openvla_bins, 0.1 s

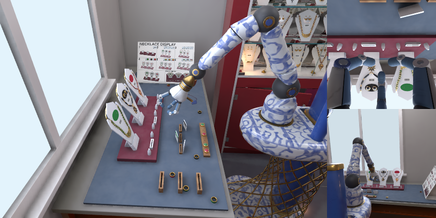R 13 1 1079, -56 68 48, -46 22 -86, 32, tips 0 -24 133, 21 12 133, -21 12 133. Base. Camera 1602, -1 -84 -55

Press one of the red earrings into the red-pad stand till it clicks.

145 136 128 128 135 117 58 128 128 128 128 128 128 128 128 128 128 128 128
